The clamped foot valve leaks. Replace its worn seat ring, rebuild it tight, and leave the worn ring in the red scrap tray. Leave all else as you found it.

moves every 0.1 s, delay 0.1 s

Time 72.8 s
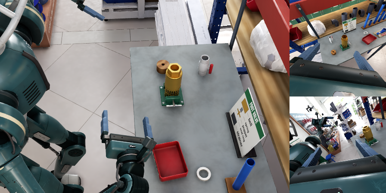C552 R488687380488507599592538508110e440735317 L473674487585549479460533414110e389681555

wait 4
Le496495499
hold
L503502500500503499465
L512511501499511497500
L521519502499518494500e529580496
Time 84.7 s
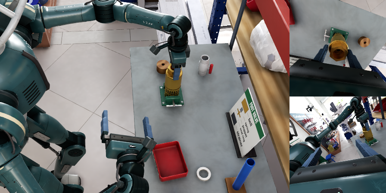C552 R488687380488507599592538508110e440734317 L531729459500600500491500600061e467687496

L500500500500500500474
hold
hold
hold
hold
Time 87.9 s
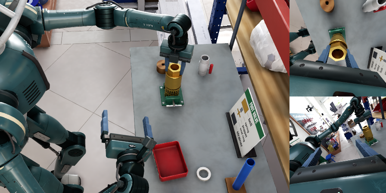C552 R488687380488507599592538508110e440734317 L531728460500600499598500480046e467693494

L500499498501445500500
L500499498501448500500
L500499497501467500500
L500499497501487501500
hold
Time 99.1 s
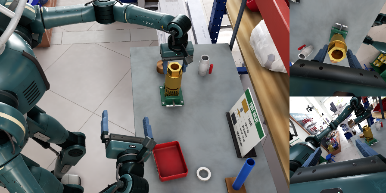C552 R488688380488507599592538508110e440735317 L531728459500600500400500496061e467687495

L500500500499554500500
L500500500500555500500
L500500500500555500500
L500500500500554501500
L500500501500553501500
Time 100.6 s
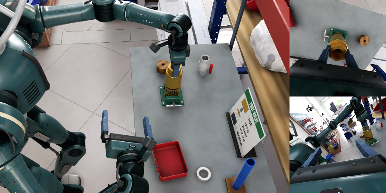C552 R488687380488507599592538508110e440735317 L531728460500600500492500600046e467685496

hold
L500500498500479500500
L500500497500457500500
L500500497500448500500
L500500498500447500500
L500500498500447499500
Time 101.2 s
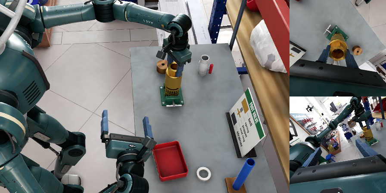C552 R488687380488507599592538508110e440735317 L531728460500600500439500579046e467686495

Re500500501 L500500498500447499500e501505498
L500500498501447499500
L500500498501447500500
L500500498500447500500
L500500498500447499500
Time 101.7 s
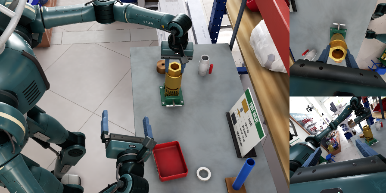C552 R488687380488507599592538508110e440735318 L531727460500600500400500495046e467687495

L500500498501447499500
L500500498501447499500
L500500498501447499500
L500500498501447499500
L500500498501447499500
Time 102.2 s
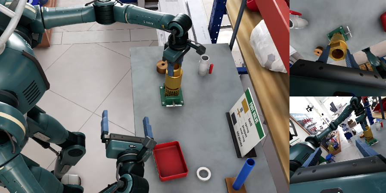C552 R488687380488507599592538508110e440735318 L531727460500600500448500415046e467688495

L500500498501447499500
L500500498501447499500
L500499498501447500500
L500499497501447500500
L500498497501447500500e500504496
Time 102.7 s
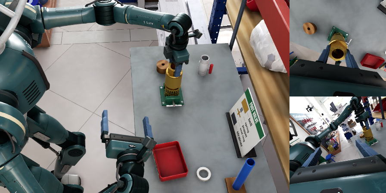C552 R488687380488507599592538508110e440735318 L531727460500600499540499408046e467689495

L500497497501447500500
L500496497501447500500
L500496497501447500500
L500495497501450500500
L500496498501468500500
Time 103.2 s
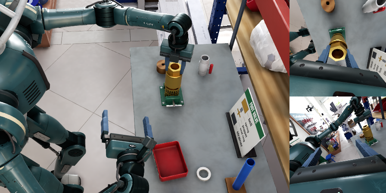C552 R489687380488507599592538508110e440735318 L531727459500600500598500481046e467691494

hold
L500497499499498500500
hold
L499496499
L499490499
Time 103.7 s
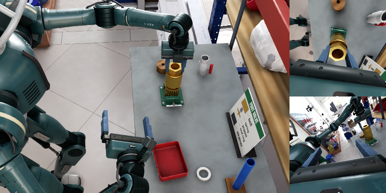C552 R489687380488507599592538508110e440735318 L531727459500600500600500500046e467690493

L500482500
L500474501
L499467498500502500500e500477495
L492467489500511500500e499473498
L485475478501521500500e497476500
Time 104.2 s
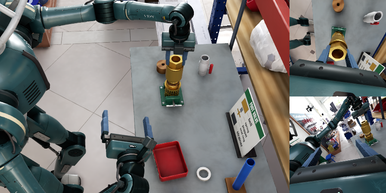C552 R489687380488507599592538508110e440734318 L531715458500600499600500497046e467684492

L478493469501530500500e497484503
L474510462500536500500e499496502
L473522461499537501500e501508499
L474527461499537501500
L475530464500537501500
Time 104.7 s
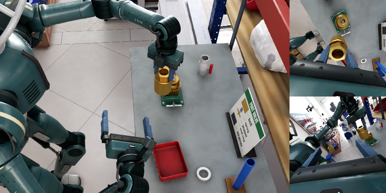C552 R488687380488507599592538508110e439734318 L518717440500600500581500441046e467679492

L478534468500538500500
L485541478499536500500
L492546488499534500500
L497542496500528500500
L499533499500521500500
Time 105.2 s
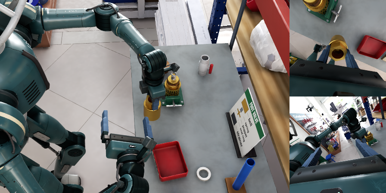C552 R489687380488507599592538508110e439734318 L510739428500600500528500404046e468690489

L499522500500511500500
L499514500500504500500
L500506500
L500502500
hold
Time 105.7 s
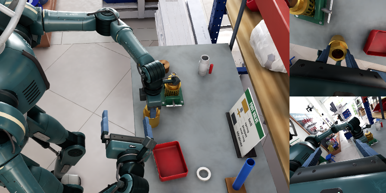C552 R488687380488507599592538508110e439734318 L510748428500600500513500401046e467695489

hold
L500500500500500500520
hold
hold
hold
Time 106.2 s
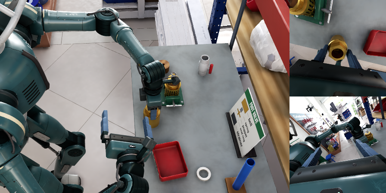C552 R488687380488507599592538508110e439734318 L510748428500600500513500401064e467695489

L500499500
L500487500
L501474502500501498500
L508468511500503492500
L515470522500505485500
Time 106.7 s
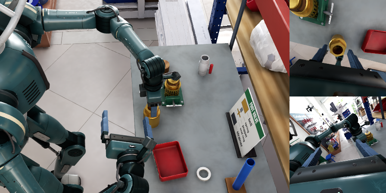C552 R488687380488507599592538508110e439734318 L511741428503600500512500401066e468693489

L523477534499508479500
L529485541499510475500
L531488544500510473500
L530488543500510473500
L526489538500509476500
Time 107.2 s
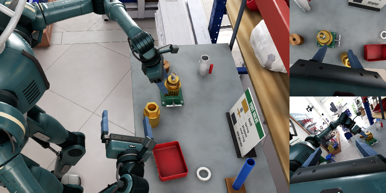C552 R488687380488507599592538508110e439734318 L524731448544590496496498400066e462688510

L520492530500507481500
L511495516500504489500
L504498506
hold
hold
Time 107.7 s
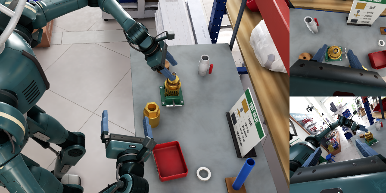C552 R488687380488507599592538508110e439734318 L531728459563577492487501401066e453690524

hold
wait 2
L502509501499500500492
L504517501
L504520502500500500500
L504517501
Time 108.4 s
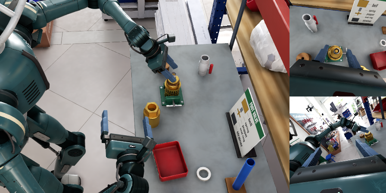C552 R488687380488507599592538508110e439734318 L533732459563577491487500401058e453692524

L502514501
L501510500
L500507500
L499504500
hold
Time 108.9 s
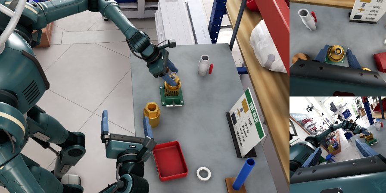C552 R488687380488507599592538508110e439734318 L533738460563577492487500401058e453695523

L500500500
L500500500500500500479
hold
L500500500
hold
hold
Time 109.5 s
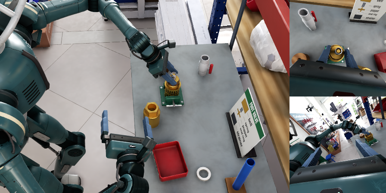C552 R488687380488507599592538508110e439734318 L533738460563577492487500401043e453695523

hold
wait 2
R508508515495504500460 L500492500
R516517531491509500460 L500484500
R521523541488511499460 L501477500
R522524543487512499468 L500474502
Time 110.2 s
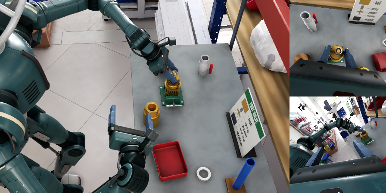C552 R493692388496516599592538498092e440734318 L533734460563577492487500401043e453694523

R523524545487513499500 L499469509500498500500
R523525545486514499500 L497468520500495500500e493482511
R524525545486514499500 L494478535500492500500
R524525544487513500500 L492490546500490501500
R523524544487513500500 L492496551500490501500
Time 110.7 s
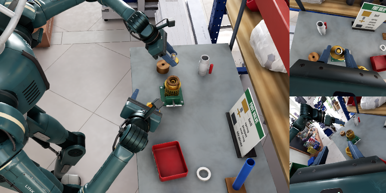C552 R506705412519539590589533467064e448732324 L531721470563577497495500400043e450687528

R523524543486514499500e523494532 L492497551500489501500
R523524543486514499500 L491497550500489501500
R523524543486513499500 L491497549500490501500
R523524543486513499500 L492498544501491501500
R523524543486514499500 L494498535501492501500
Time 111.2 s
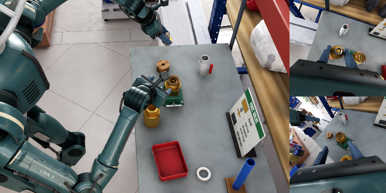C552 R518718435538559571578520441064e460728341 L526719497561579509514500401043e438687540

R523524543487514500500 L497498519
R522523542487513499500 L499499506
R520522538487512499500
R517518532489511499500
R511511520493507500500
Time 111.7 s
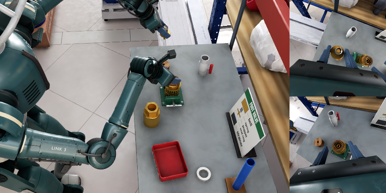C552 R529731456552573544562503422064e468720367 L525719504560579512520500402043e434687542

hold
hold
R500500500
hold
hold
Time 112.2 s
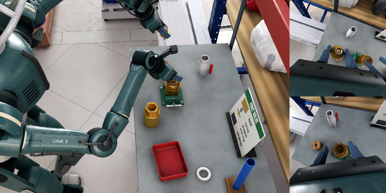C552 R531732459554575539559500419064e469717375 L525719504560579512520500402043e434687542

hold
R500507500500500500497
R501515500
R502517500
R502513500
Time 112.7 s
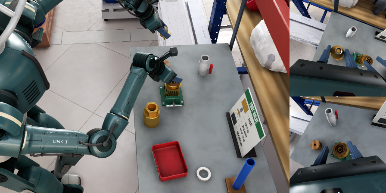C552 R532736459554575539559500419061e468719375 L525719504560579512520500402043e434687542

R501510500
R500508500
R500506500
R500504500
hold
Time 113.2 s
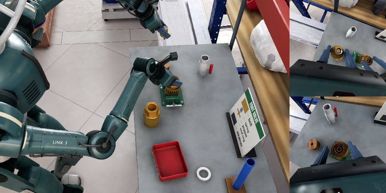C552 R532741460554575539559500419061e467721375 L525719504560579512520500402043e434687542

hold
R499500500500500500481
hold
R500500500
hold
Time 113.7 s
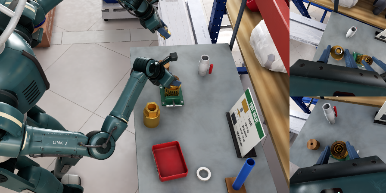C552 R532741459554575539558500419049e467721375 L525719504560579512520500402043e434687542

hold
hold
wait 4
R499488501
R499476499500501500500
R499471491500503500500
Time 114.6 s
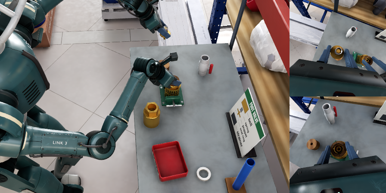C552 R532740459554575539559500419048e467720375 L525719504560579512520500402043e434687542

R499477480500504500500
R499491466500506501500e500506478
R497506455499507501500
R496514451499507501500
R496514451500507501500
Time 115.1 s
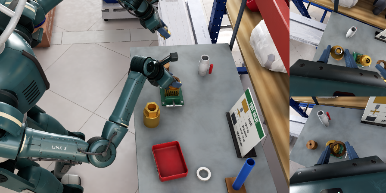C552 R531732446557575534551500414048e468720366 L525719504560579512520500402043e434687542

R496515451499508502500
R496515451499508502500
R496515451499507501500
R496514451499507501500
R496514451500507501500
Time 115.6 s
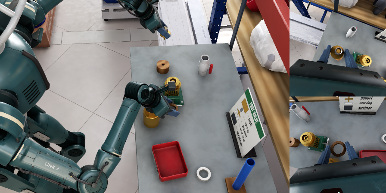C552 R529740420559577525539500408048e462727346 L525719504560579512520500402043e434687542

R496514452500508502500
R496515451499508502500
R496514452499507501500
R496512457499506501500
R497510465499505501500
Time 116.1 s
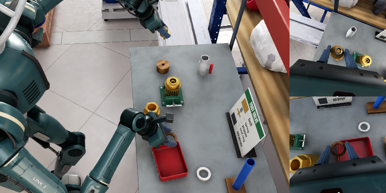C552 R527747394560578517526500404048e452730327 L525719504560579512520500402043e434687542

R499506479
R499503492500502500500
R500500499
R500500500500500500500
hold
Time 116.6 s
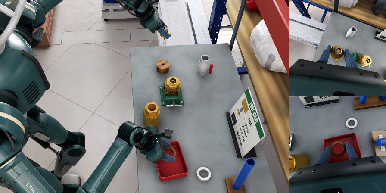C552 R526750384560579513521500402048e447730321 L525719504560579512520500402043e434687542

hold
hold
R503509499
R506518498
R506523498500499500500
R505521498
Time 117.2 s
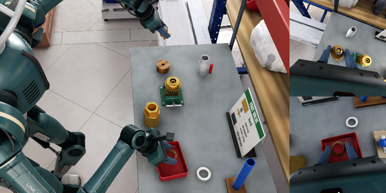C552 R527755383560579513521500402048e447731321 L525719504560579512520500402043e434687542

R503518498
R501514499
R500510500
R500505500500500500510
R500502500
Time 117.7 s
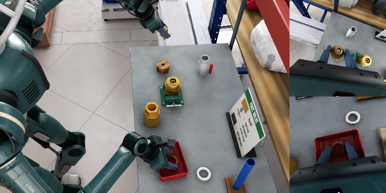C552 R529763383560579513522500402048e444733321 L525719504560579512520500402043e434687542

hold
hold
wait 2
R500489500
R501478499500501499512
R507471497500503499500
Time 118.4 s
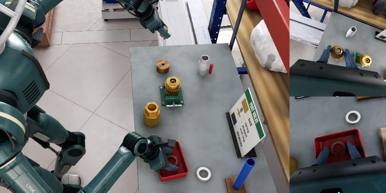C552 R529762383560579513522500402058e445733321 L525719504560579512520500402043e434687542

R515473494500506499500
R528485489500510499500
R539498483500514498500
R543504481500515498500
R541505482500515498500
